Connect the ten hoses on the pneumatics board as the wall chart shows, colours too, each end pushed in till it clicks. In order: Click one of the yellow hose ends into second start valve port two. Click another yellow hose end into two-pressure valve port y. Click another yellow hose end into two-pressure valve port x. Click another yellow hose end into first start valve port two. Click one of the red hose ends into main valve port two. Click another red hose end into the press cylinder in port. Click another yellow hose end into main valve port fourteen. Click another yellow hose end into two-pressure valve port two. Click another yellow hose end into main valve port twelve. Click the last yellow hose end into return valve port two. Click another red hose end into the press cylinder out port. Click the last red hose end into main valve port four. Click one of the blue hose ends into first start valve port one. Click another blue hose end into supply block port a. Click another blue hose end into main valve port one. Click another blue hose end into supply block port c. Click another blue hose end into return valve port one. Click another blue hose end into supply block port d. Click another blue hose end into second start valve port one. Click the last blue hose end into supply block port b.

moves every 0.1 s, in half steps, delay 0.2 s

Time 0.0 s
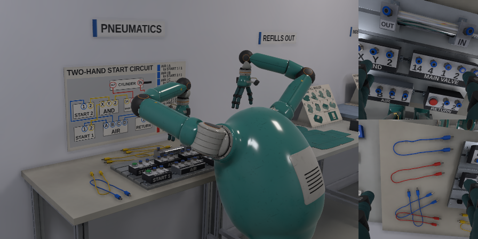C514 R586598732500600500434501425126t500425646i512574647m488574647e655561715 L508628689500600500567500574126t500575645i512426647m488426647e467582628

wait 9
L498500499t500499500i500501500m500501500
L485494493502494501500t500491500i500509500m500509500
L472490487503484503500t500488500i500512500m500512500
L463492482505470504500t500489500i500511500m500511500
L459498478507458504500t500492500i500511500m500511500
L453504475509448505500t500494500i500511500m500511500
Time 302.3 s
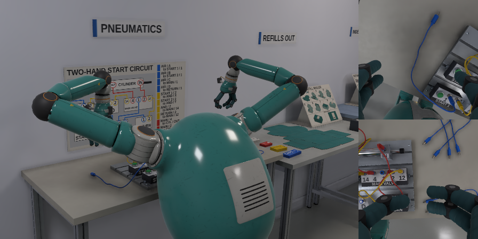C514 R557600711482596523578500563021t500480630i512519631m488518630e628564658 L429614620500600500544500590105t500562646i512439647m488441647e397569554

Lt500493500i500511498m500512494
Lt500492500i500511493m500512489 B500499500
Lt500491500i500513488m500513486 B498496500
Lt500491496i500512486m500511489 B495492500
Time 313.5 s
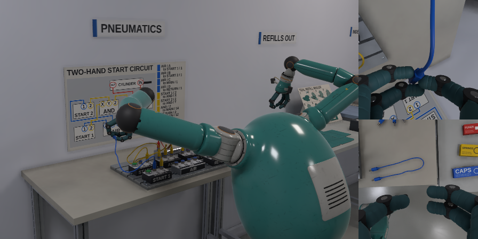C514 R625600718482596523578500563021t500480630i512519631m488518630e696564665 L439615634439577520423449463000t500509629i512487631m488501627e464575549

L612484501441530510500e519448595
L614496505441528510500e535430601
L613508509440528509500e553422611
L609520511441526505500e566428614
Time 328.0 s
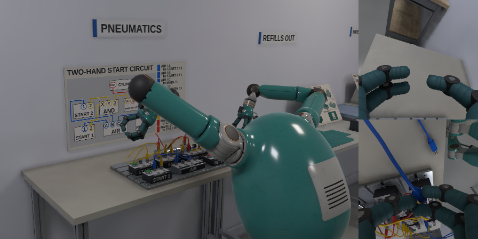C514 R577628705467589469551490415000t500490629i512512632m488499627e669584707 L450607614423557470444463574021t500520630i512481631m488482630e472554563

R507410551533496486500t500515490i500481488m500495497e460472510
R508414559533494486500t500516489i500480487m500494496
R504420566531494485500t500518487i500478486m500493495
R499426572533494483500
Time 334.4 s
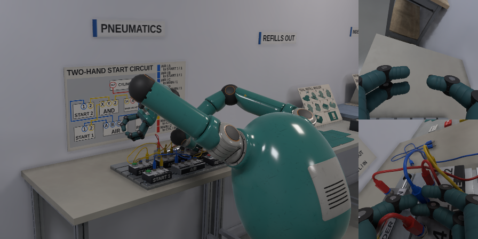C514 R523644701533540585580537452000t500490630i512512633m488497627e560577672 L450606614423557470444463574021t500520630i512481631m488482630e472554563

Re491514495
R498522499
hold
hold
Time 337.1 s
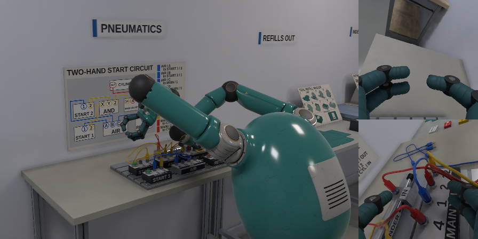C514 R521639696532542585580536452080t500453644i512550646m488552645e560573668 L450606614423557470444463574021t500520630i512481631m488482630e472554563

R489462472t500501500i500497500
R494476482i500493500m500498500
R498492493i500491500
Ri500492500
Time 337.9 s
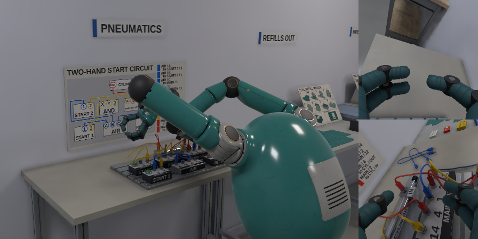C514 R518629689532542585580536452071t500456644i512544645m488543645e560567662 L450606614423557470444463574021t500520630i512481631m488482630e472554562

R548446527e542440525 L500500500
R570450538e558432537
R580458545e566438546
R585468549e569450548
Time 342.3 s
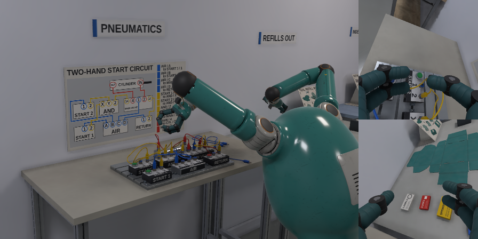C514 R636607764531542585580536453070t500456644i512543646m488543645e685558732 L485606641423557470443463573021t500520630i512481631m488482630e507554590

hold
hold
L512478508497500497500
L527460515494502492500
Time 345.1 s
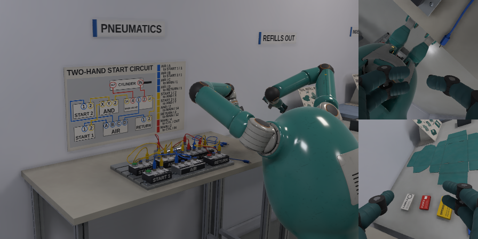C514 R635606764531542585580536453070t500456644i512543646m488543645e685557732 L582627689533583455530536588021t500520630i512481631m488482630e525572650

L515580507508506478500e489560507
L506558502505502491500e495536503
L501532498
L498510499
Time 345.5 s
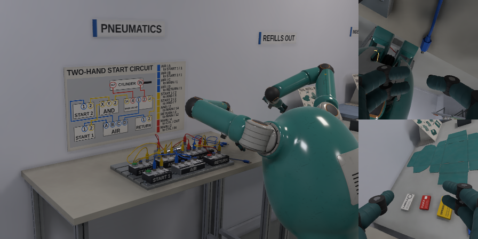C514 R635606764531542585580536453070t500456644i512543646m488543645e685557732 L588648692550576458544519588021t500520630i512481631m488482630e521588653

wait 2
L500500500
hold
L501514498500502500500
L500538497500504500500
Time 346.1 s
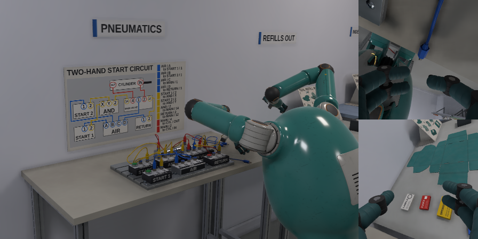C514 R635606764531542585580536453070t500456644i512543646m488543645e685557732 L588650692550576459544518588021t500520630i512481631m488482630e521591653

L500550497499504502500
L501540498
L501528498500502500500
L500518500
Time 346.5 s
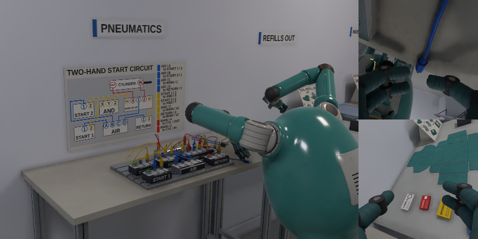C514 R635606764531542585580536453070t500456644i512543646m488543645e685557732 L588658691549576458546519587021t500520630i512481631m488482630e521594654

L500512500
hold
hold
Lt500495500i500505500m500505500
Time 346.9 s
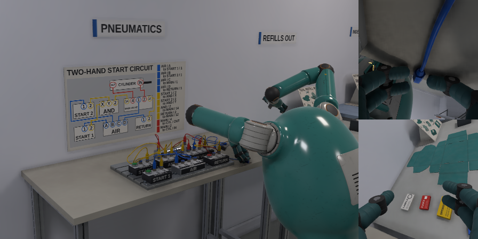C514 R635606764531542585580536453070t500456644i512543646m488543645e685557732 L588661691549576457547519586021t500520630i512481631m488482630e522597655

hold
Lt500495500i500505500m500505500
Lt500497500i500505500m500505500
Lt500497500i500505500m500505500
Lt500497500m500505500
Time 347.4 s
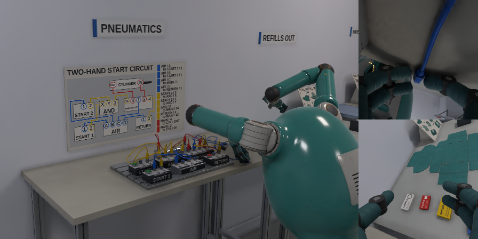C514 R635606764531542585580536453070t500456644i512543646m488543645e685557732 L588661691548576457547519586013t500515630i512484630m488486630e522597655

Lt500496500i500505501m500505500
Lt500501499i500500501m500505500
Lt500498498i500502499m500502499
Lt500490493i500508495m500506495
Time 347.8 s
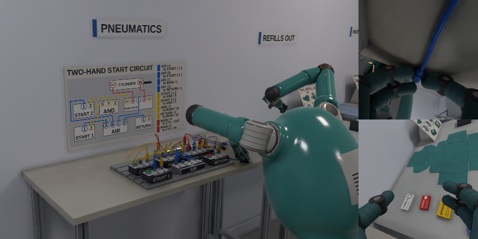C514 R635606764531542585580536453070t500456644i512543646m488543645e685557732 L588661691548576457547519586006t500512630i512487630m488492631e522597655

Lt500484488i500514492m500511491
Lt500483487i500516491m500511492
Lt500483488i500519490m500507498
Lt500484489m500507497
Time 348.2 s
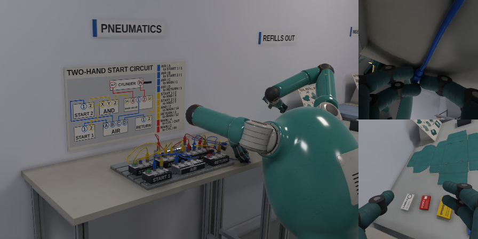C514 R635606764531542585580536453070t500456644i512543646m488543645e685557732 L588661691548576457547519586002t500510629i512486630m488497627e522597655

Lm500507496
Lt500484488i500520489m500508495
hold
L498500499
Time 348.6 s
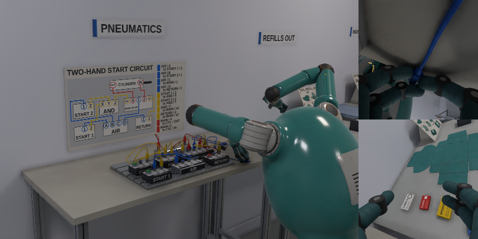C514 R635606764531542585580536453070t500456644i512543646m488543645e685557732 L588661691548576457547519587000t500508628i512486630m488501626e522597655

L498494499
L500486500
L500474500t500487491i500519490m500505496
L500462500t500490494i500517492m500503498
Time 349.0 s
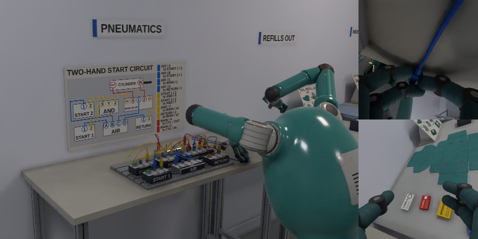C514 R635606764531542585580536453070t500456644i512543646m488543645e685557732 L588661691548576457547519586000t500508628i512486631m488502627e522597655

L500452500t500494497i500514494m500499500
L500436500507504495500
L496416499517510486500m500500499e481460476
L488404495530516481500e468458460
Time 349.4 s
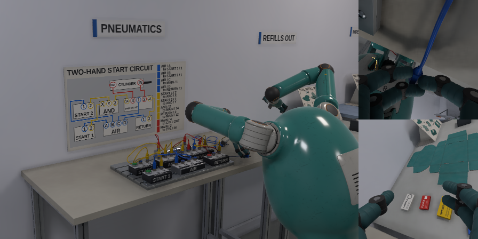C514 R635606764531542585580536453070t500456644i512543646m488543645e685557732 L588653691548576457547519587000t500508629i512486631m488501627e521593654

L481406492539522476500e461468451
L474408488546526474500t500491494i500514492m500503498
L465412486548528475500t500489493i500516490m500505497
L455410482551528478500t500487491i500517489m500506496
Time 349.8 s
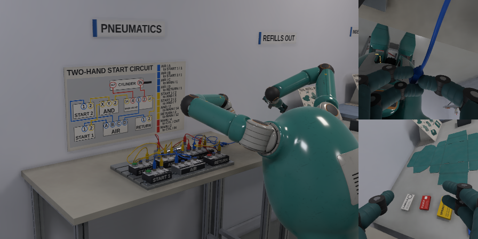C514 R636606764531542585580536453070t500456644i512543646m488543645e685557732 L587636691553577466555499583000t500509629i512487632m488500628e515584646

L447418479551526480500t500485490i500519488m500507495
L437426475552526482500t500484489i500520487m500508494
L427438472554528483500t500483488i500521486m500509493
L418448470556528487500i500522485e463510411
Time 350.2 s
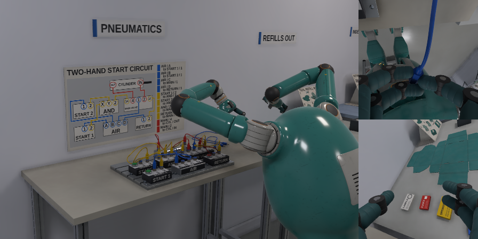C514 R635606764531542585580536453070t500456644i512543646m488543645e685557732 L577615687563577485568456559000t500509629i512486632m488501628e505582631

L412460467556526490500t500483487m500509493e467510406
L409472465556524493500
L406486465556524496500
L406502465559524498500
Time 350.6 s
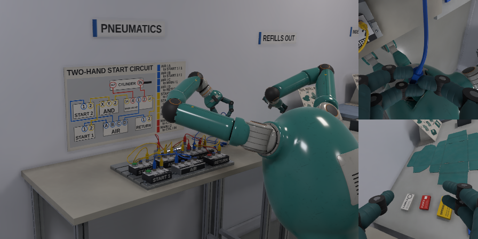C514 R635607764531542585580536453070t500456644i512543646m488543645e685558732 L560603681569572503570432521000t500508629i512486632m488501628e497584612

L409518465560522501500
L412534464560520504500
L418548467560520507500e506524410
L427560472558520510500
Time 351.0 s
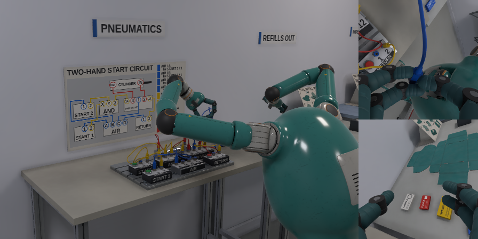C514 R635606764531542585580536453070t500456644i512543646m488543645e685558732 L539603674573565521568430478000t500508629i512486632m488502628e493591591

L440570475556518511500
L453578481552514513500
L468578486546510513500t500483489i500523485
L481572492535508511500t500484490i500522486m500508494
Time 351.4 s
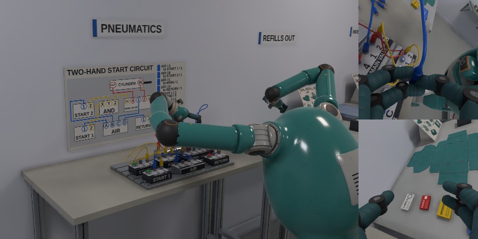C514 R635606764531542585580536453070t500456644i512543646m488543645e685558732 L523615669574556538566452442000t500508629i512486632m488502628e495596574

L491564495519506506500t500488492i500520487m500505495
L497546497t500489493i500519488m500504496
L500522500502500501500
L500504500
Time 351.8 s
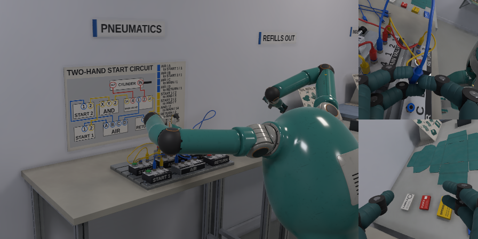C514 R635606764531542585580536453070t500456644i512543646m488543645e685558732 L518630667573550547565473429000t500508630i512486632m488502628e496601567

hold
hold
hold
hold
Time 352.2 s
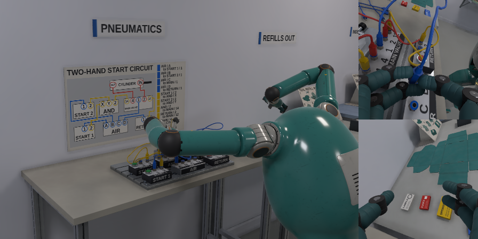C514 R635606764531542585580536453070t500456644i512543646m488543645e685558732 L518633667573550548565474428000t500508630i512486632m488502628e497602567

hold
hold
hold
hold
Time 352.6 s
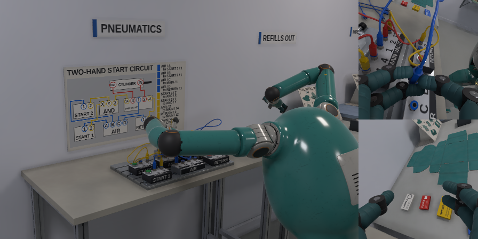C514 R635606764531542585580536453070t500456644i512543646m488543645e685558732 L518633667573550548565474428000t500508630i512486632m488502628e497602567

hold
Li500520487
hold
L498500499501500498500
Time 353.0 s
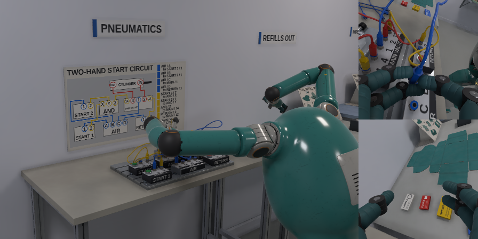C514 R635606764531542585580536453070t500456644i512543646m488543645e685558732 L518633667573550548565474428000t500508630i512486632m488502628e497602567

L498504487501500496500
L497508476504500493500
L498516472504500493500
L496520473502500494500
L497522482
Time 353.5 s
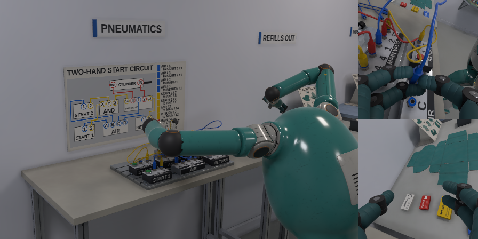C514 R635606764531542585580536453070t500456644i512543646m488543645e685558732 L518634664574547548564473428000t500508630i512486632m488502628e497601564

L498522490e502494494
L500520494e500498500
L501518498
L500516500
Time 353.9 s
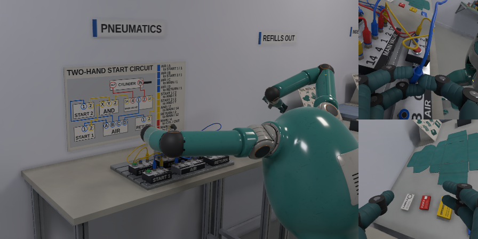C514 R635606764531542585580536453070t500456644i512543646m488543645e685558732 L517638660575544549563472428000t500508630i512486632m488502628e498601562

L500512500
L500514500
L500514500
L500512500
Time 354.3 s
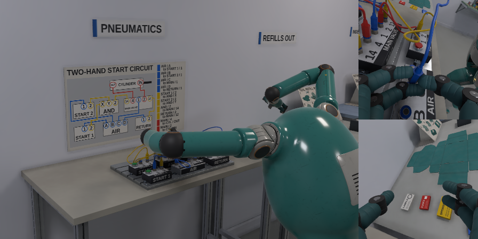C514 R635606764531542585580536453070t500456644i512543646m488543645e685558732 L517642660575544549563472428000t500508630i512486632m488502628e498602562

L500514500t500487493i500521485m500506495
L500514500t500485491i500523483m500507493
Lt500484489i500524482m500509492
hold
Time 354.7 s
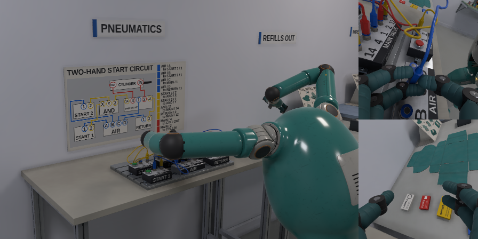C514 R636606764531542585580536453070t500456644i512543646m488543645e685558732 L517643660575544549563472428000t500508630i512486632m488502628e498603562

hold
hold
hold
hold
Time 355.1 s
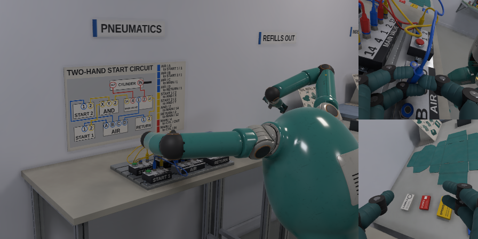C514 R636606764531542585580536453070t500456644i512543646m488543645e685558732 L517644660575544549563473428000t500508630i512486632m488502628e498603562

hold
hold
hold
L499510502
L499516502
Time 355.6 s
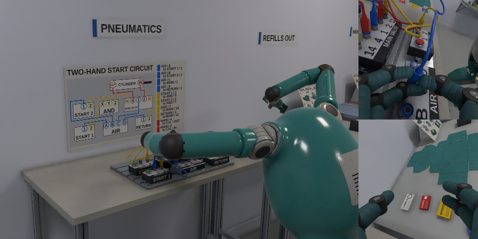C514 R636606764531542585580536453070t500456644i512543646m488543645e685558732 L517644660575544549563473428000t500508630i512486632m488502628e498603562

L500520500
L500524500
L500528500t500481485i500520489
hold
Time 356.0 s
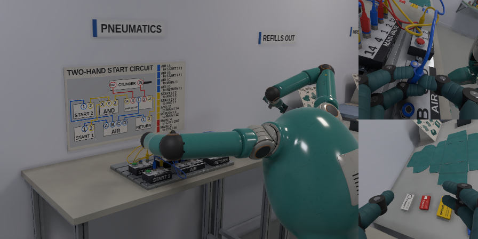C514 R636606763531542585580536453070t500456644i512543646m488543645e685558732 L517645660575544549563473428000t500509630i512487631m488503628e498604562

L500520500
hold
hold
hold
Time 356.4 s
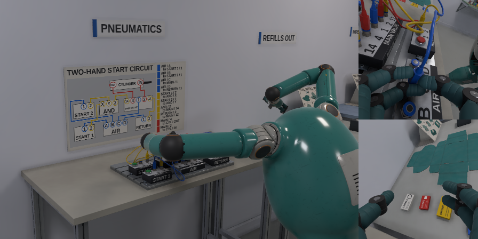C514 R636606763531542585580536453070t500456644i512543646m488543645e685558732 L517646660575544549563473428000t500509630i512487631m488503628e498604562

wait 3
L500508500
L500498500
hold
L502496501
